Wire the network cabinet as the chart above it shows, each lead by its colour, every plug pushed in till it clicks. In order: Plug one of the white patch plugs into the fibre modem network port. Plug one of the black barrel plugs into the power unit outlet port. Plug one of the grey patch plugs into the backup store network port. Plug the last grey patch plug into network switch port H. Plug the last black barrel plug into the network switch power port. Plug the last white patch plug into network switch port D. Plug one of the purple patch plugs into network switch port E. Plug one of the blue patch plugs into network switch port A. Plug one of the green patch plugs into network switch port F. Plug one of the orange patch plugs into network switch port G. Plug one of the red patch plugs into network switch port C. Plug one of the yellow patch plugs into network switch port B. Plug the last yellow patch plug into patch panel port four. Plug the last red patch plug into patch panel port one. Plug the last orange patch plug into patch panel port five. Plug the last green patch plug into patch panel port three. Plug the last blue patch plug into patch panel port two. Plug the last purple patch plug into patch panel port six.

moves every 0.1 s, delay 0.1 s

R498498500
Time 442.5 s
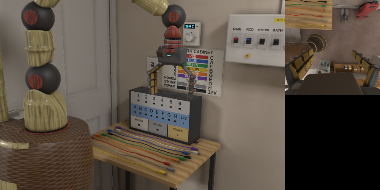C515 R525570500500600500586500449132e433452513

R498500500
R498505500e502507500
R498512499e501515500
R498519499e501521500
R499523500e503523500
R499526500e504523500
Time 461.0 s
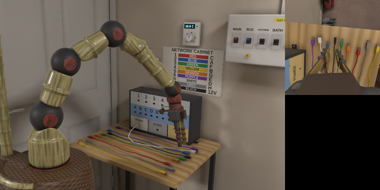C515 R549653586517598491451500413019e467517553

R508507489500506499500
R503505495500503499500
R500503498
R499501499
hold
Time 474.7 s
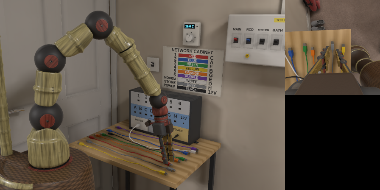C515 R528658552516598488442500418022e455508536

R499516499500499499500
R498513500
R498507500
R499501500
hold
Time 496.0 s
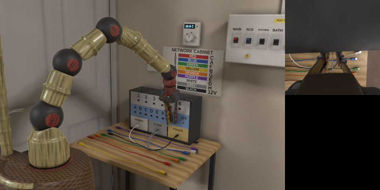C515 R540636625511598515581500442022e461513560

R483478497500491500497
R475479499500487500500
R468484501500483500500
R463492503499481500500
R460499505499481500500
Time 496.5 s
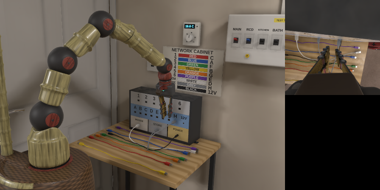C515 R531627624508598517591500458019e453506556

R459502508500481501500
R459505509500480501500
R460508510500480501500
R461510512500481500500
R461510513500481500500
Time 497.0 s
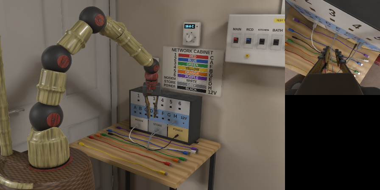C515 R510629629502598518600500492019e445503556

R461510514499481500500
R462511515499480501500
R463510516500480501500
R463511516500481501500
R463510515500481500500
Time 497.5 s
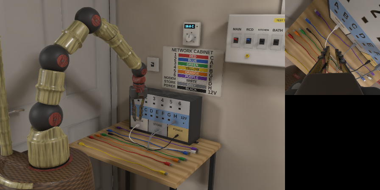C515 R491636636496599516596500527019e440504560

R462511515500481500500
R463510516501480500500
R463510516500480501500
R464511516500481501500
R465512515500481501500
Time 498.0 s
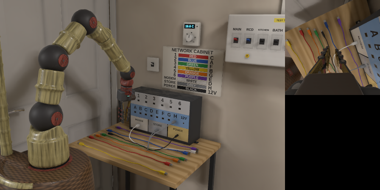C515 R471642645491599513581500559019e435506567

R469515512501481500500
R474519510501483500500
R480522506500486500500
R488521504500489500500
R494517501501493501500
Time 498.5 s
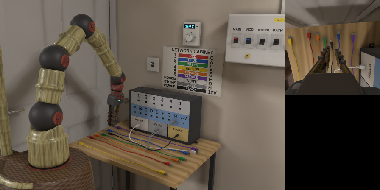C515 R457650652488599510561500579019e432511576

R498511499501497501500
R500505498
R500500499
hold
hold
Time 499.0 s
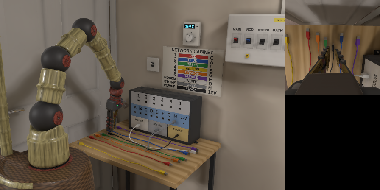C515 R454658652486599508553500585019e432514579

hold
hold
hold
R502498498
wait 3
R501503499
R502508500
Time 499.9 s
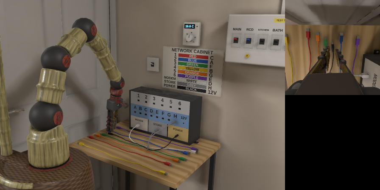C515 R455658652486599508554500584019e433514579

R502515500
R502517499500500499500
R500514498
R500506499
R500501498
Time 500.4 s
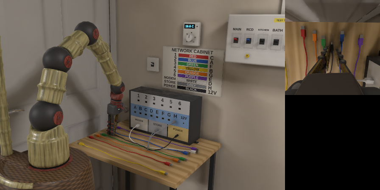C515 R455665653487599508554500584019e434518582

hold
Re504501508
R500499499500500500480
hold
hold
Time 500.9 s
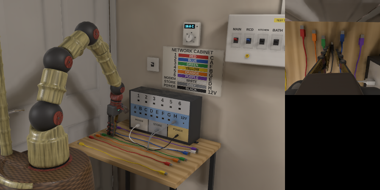C515 R455666652487599508554500584019e435518583

hold
hold
hold
hold
hold
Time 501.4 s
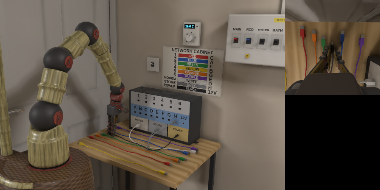C515 R455666652487599508554500584011e434518583

hold
hold
hold
R501495499
R500491498
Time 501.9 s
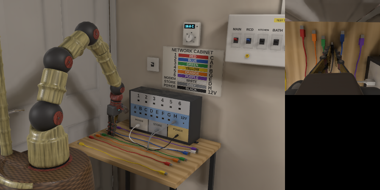C515 R455666652487599508554500584010e434518583

R497486495500502500500
R493483490500505500500
R487480483500508501500
R481478477500512501500
R476479471500515500500
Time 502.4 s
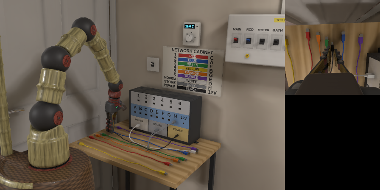C515 R453660650488599509558499582010e431513578

R475481467500517500500
R481483467499518501500
R491483470499518501500
R507483475499517501500
R523483479499517501500
